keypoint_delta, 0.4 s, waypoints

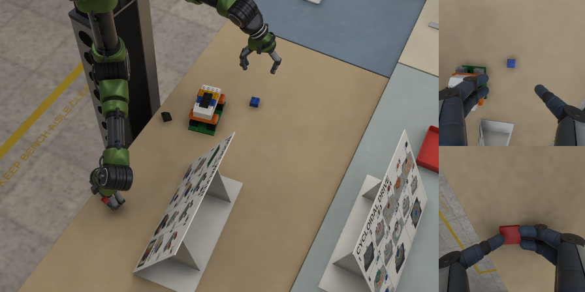R -328 1531 871, -4 100 3, 76 5 -65, 21, tips 0 -20 130, 12 18 131, -12 19 131. L 161 1339 1281, 0 100 0, 96 0 -28, 76, tips 0 47 145, 12 -46 147, -12 -46 146. Base. Camera 1536, 2 82 58, 100 -2 0

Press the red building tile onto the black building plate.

R500497501511502490488500510t500504498i500496498m500497498 L500500500496500501504500499t500499499i500500500m500500500 B500500499
